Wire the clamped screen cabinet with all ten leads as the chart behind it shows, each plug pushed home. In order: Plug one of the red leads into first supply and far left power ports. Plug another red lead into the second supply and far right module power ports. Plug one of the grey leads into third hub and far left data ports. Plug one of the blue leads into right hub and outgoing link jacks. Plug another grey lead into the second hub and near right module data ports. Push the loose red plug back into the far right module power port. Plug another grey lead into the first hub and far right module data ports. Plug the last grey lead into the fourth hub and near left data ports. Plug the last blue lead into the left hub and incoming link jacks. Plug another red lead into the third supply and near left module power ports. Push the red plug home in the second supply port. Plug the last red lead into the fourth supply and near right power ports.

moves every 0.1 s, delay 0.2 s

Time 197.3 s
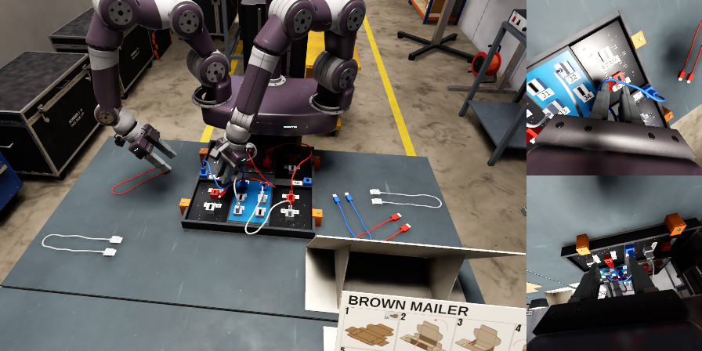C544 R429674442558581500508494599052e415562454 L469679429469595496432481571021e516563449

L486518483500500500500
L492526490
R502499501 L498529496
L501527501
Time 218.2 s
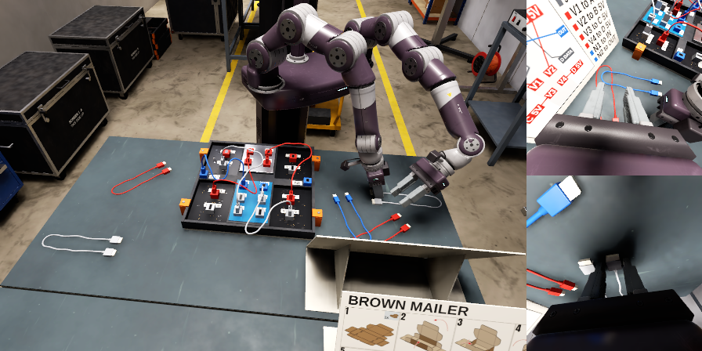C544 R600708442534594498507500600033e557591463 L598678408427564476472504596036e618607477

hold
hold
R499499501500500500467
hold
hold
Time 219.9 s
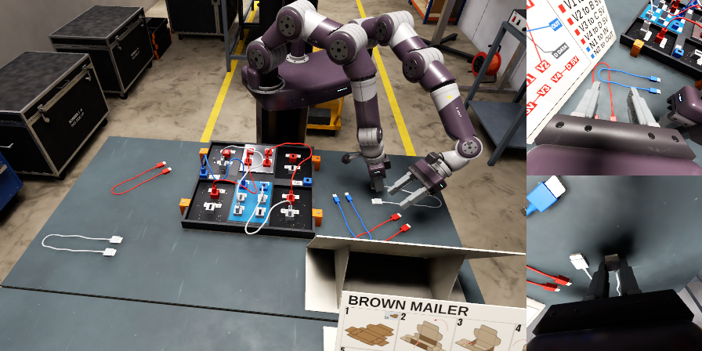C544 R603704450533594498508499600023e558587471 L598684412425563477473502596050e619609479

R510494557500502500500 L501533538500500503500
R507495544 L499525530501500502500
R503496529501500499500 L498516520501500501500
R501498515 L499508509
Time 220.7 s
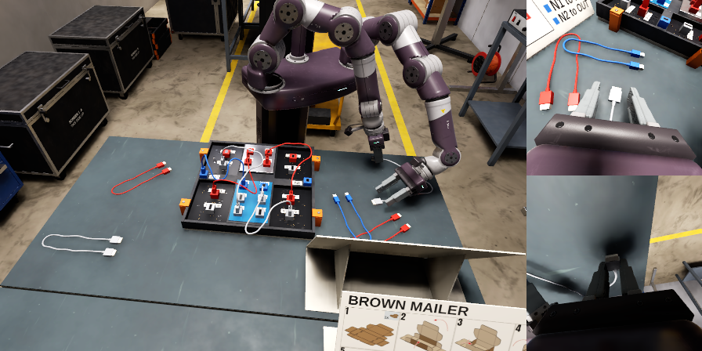C544 R609702479533594497511500599023e560585490 L599702432421558479474500596050e623616484

L498500501500502500500
L497502501499504500500
L495503502499505500500
L494503503500506500500
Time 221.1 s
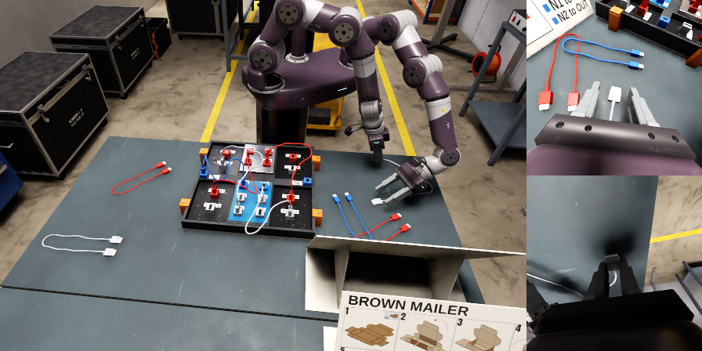C544 R609702479533594497511500599023e560585490 L599702432421558480476500597050e623617484

L496503502500504500500
L498505501
L499505501
L499504500500500500500
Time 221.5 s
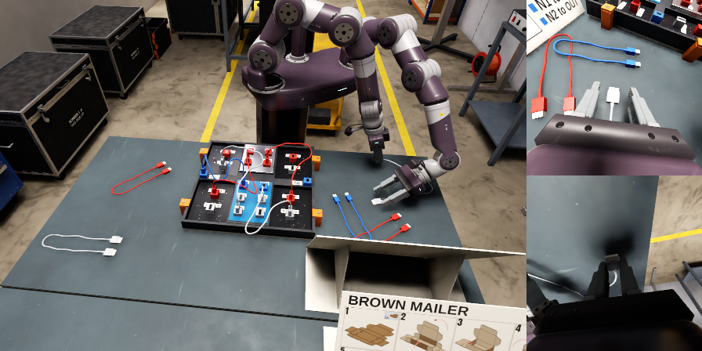C544 R609702479533594497511500599023e560585490 L597704433419557485482500598050e622620483

L499504500
L499504501
L499503501
L499503500
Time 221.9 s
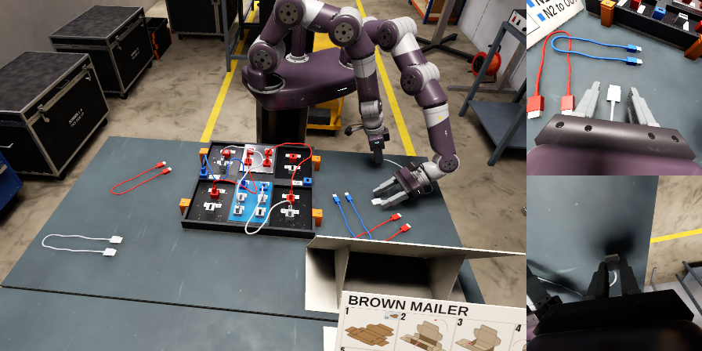C544 R609702479533594497511500599023e560585490 L597706433419557485482500598050e622622483

L499503500
L499499501
hold
L499499500
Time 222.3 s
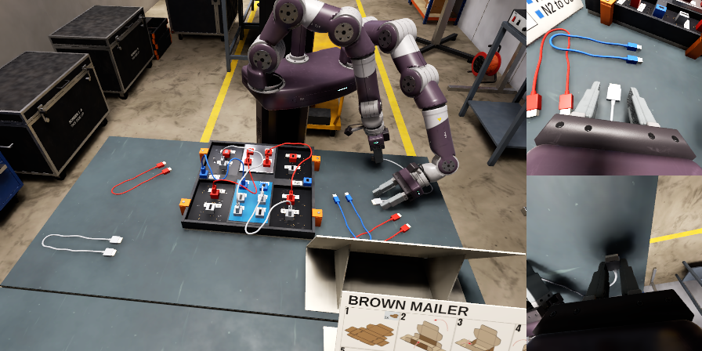C544 R609702480533594497511500599023e560585490 L597707433419557485482500598050e622623483

hold
hold
hold
L499499500500500500460
L499499500500500500460
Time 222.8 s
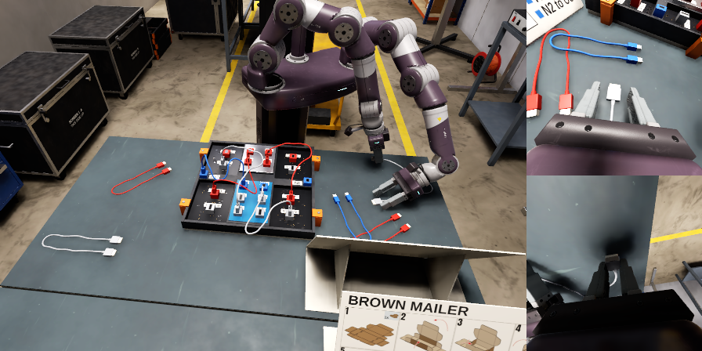C544 R609702479533594497511500599023e560585490 L597707433419557485482500598050e622622483

L499499501500500500460
L499499501500500500490
L499499500500500500490
L499499500500500500490
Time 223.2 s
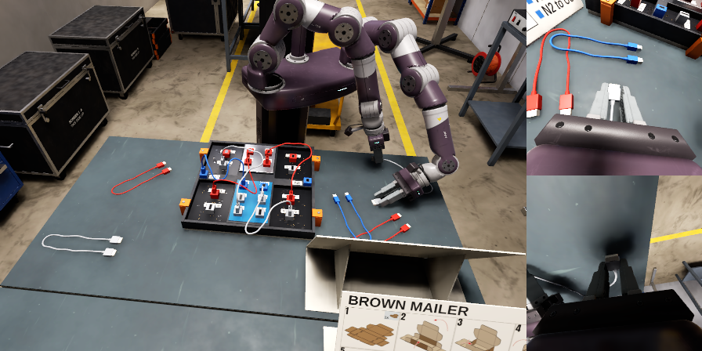C544 R609702479533594497511500599023e560585490 L597707433419557485482500598023e622623483

hold
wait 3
L498491501
R500497500500499499500 L499482500499499500500
R506486498500495497500 L502473494497495505500
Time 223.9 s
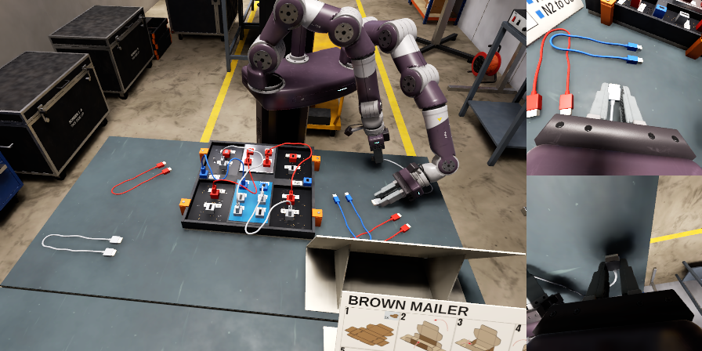C544 R609702479533594497511499599023e560585490 L597706433419557485482500598023e622621483

R514473495500490494500 L506464488495490510500
R520460492499485491500 L512453482493485515500
R522452491499481489500 L517444478490481518500
R520447490497479489500 L521440477488478519500
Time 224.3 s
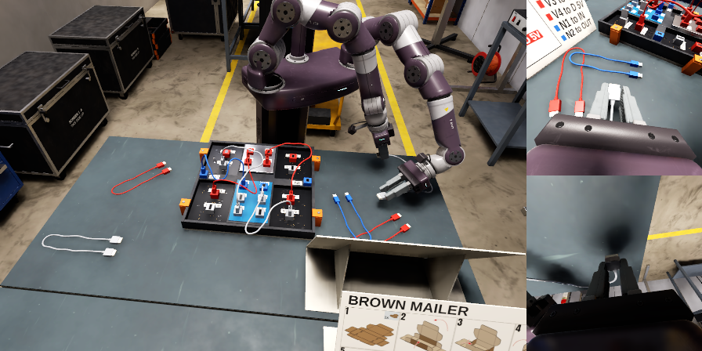C544 R614692477541591501498499600023e557579488 L600691428416545470468503595023e625613485

R516448490496478489500 L524442478488476518500
R508457491495477491500 L528451482489473518500
R499469492495476494500 L530463486491471517500
R490483494495476498500 L532477491495469515500
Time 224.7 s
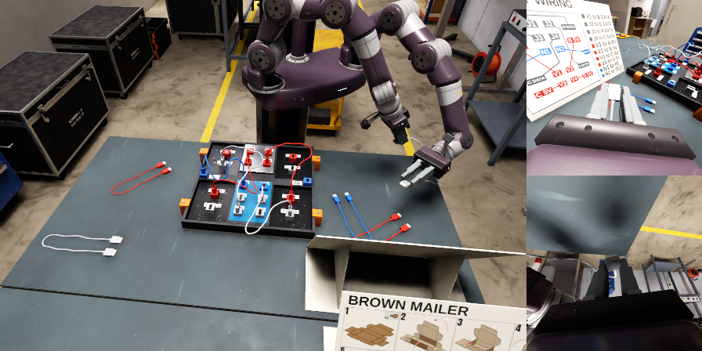C544 R622671473552585512466507594023e550569484 L611668418425517436436505577023e629604491

R484493495496476501500 L534488495498468513500
R481499495495475502500 L537494499500467511500
R481500494495475502500 L538497502502467509500
R480501493495475502500 L539498505504466507500
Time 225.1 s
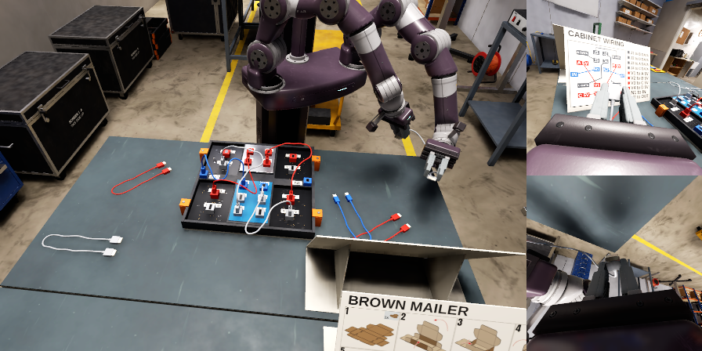C544 R616667470546585525435513575023e548567480 L625661415459502409409493540023e628600497

R481502493495476502500 L539499508505466505500
R480506492494476502500 L538505514507466506500
R481509491494477503500 L533514522509467507500
R481516492495479504500 L525528533512469508500
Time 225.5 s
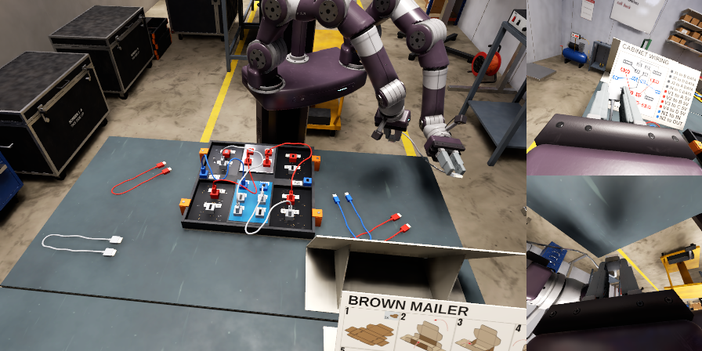C544 R608668467533589532412516545023e548568476 L642662419507508401402483492023e622593499

R482522493495482504500 L518539542514471510500
R481526495496484504500 L511544548514473510500
R480528496497486505500 L506544552514475509500
R478530498498487505500 L503542554514476508500
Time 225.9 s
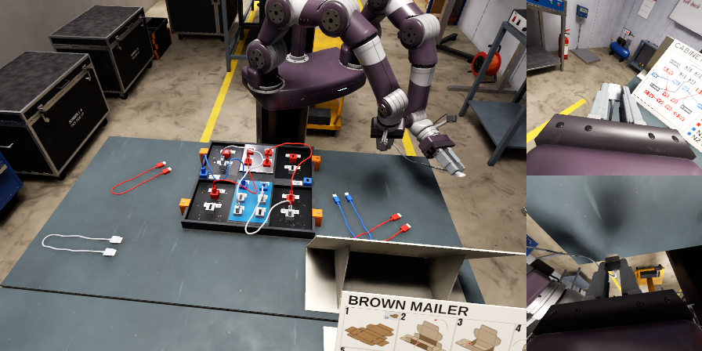C544 R601677464518592534402512518023e551573472 L651676435543529415417477450023e617592500

R478530499498487505500 L502539556514477506500
R477531499498486505500 L501535558515478504500
R477531498499486505500e510519491 L500531559515478503500e494505497
R479527499499488504500 L499524553513481502500e489508494
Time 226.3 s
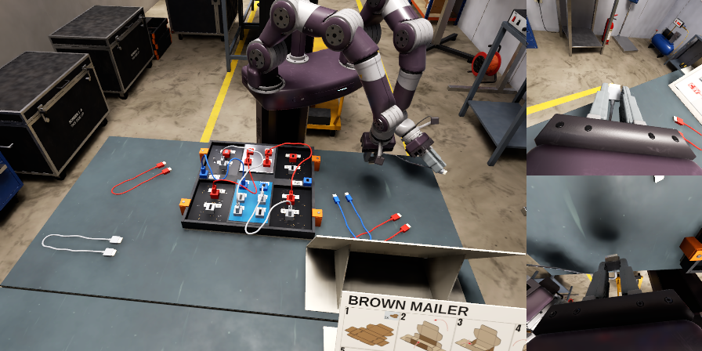C544 R592690463504594534400505497023e554582469 L653693459564549440440483422023e613595498

R484522497499490503500 L498517542510485500500e492508493
R492521487 L498509525507491500500
R501520476 L499502509
R504517476
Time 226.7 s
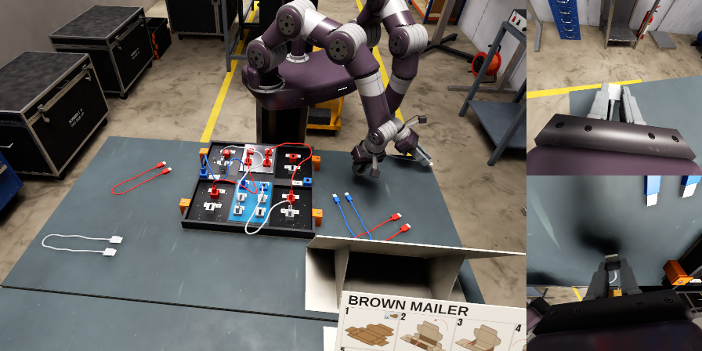C544 R585701460494594534402500482023e557590465 L652700476573557463458495409023e610598497

R503513481 L499500500
R502508489499500499500
R500504494499500499527
hold
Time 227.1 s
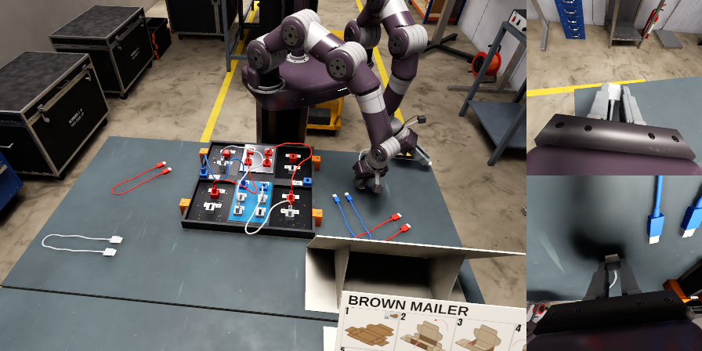C544 R587707452494594534402500482023e557598460 L653701476574557464459496409023e610598496

hold
R500499500
hold
R499495501
R499492501499500500500
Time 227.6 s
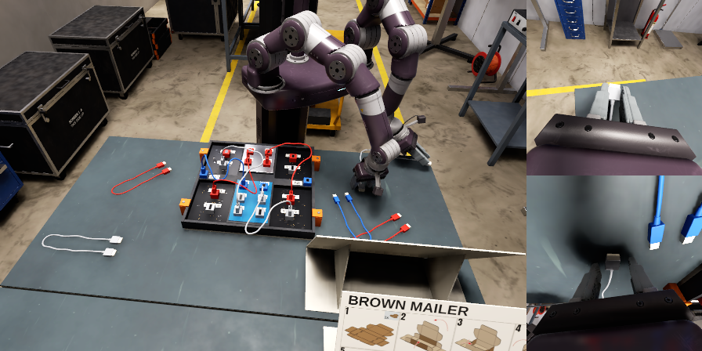C544 R587708451494594534402500482050e557599460 L653701476574557464458496409023e610598496

R499493501493500499500 L500499501497498501500
R499496501487500498500 L500499501495496502500
R499497500480500497500 L500499501494495502500
R499497499476500497500 L501499501495496502500
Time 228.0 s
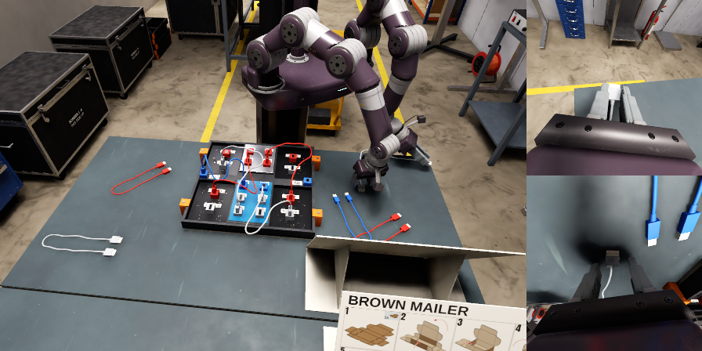C544 R587706451496597524402500483050e557594463 L653701476574557464461492408023e610598496

R499495500478500497500 L501499501496497502500
R500494500483500497500
R500495500486500497500 L500499501
R499497500488500498500
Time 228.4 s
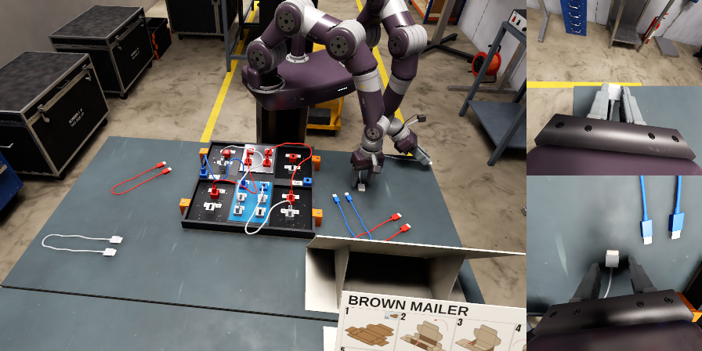C544 R587704451501600494402500483050e557586473 L653701477574557464466486407023e610598497

R499497500490500498500 L500500501
R499497500490500498500
R499498500489500498500 L500499501
R499498499488500498500
